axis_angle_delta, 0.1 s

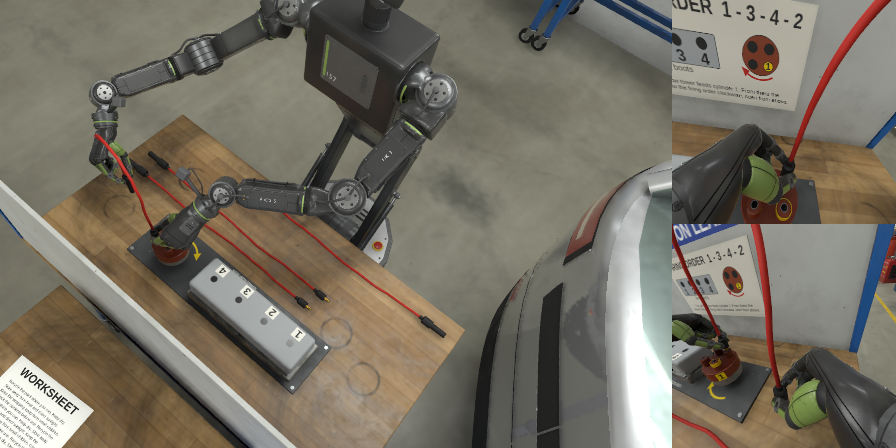R 583 -339 124, -5 70 -71, 100 9 2, 3, tips 17 34 123, 17 59 124, 7 45 63, -10 43 56, -22 42 50. L 648 -141 142, 25 -64 -72, -93 -36 0, 4, tips 17 -34 124, 16 -61 125, 7 -45 63, -10 -43 56, -22 -41 51. Base. Camera 962 505 1369, -45 -23 -86, -63 77 12

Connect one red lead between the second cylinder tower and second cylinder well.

right position: 0.0 0.0 0.0; gripper: 0.0; thumb: 0.4 2.5 -1.1; index: 0.4 -2.5 -1.2; middle: 0.0 0.0 0.0; ring: 0.0 0.0 0.0; little: 0.0 0.0 0.0
left position: -0.1 0.0 -1.1; rotation: 0.67 0.74 0.05 0.2; gripper: 0.0; thumb: 0.3 -2.8 -1.3; index: 0.5 2.8 -1.4; middle: 0.0 0.0 0.0; ring: 0.0 0.0 0.0; little: 0.0 0.0 0.0
base: 0.0 0.0 0.0
